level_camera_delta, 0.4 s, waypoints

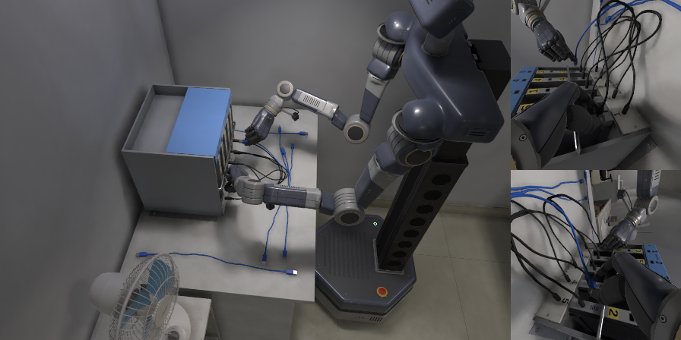R -49 1085 1051, -71 70 1, -7 -5 -100, 2, tips 14 34 124, 16 59 126, 7 44 67, -10 42 59, -22 41 54. L -118 1113 853, -65 74 19, -26 2 -97, 0, tips 19 -37 124, 16 -58 125, 7 -45 63, -10 -43 56, -22 -42 51. Base. Camera 1234, -1 77 64, 100 2 0

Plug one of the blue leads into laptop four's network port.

R499501500500500500498t500506498i501494498m500500499r500500500l501500499 L489499499500500501500t493486495i503515494m500500500r500501500l500500500 B501500500
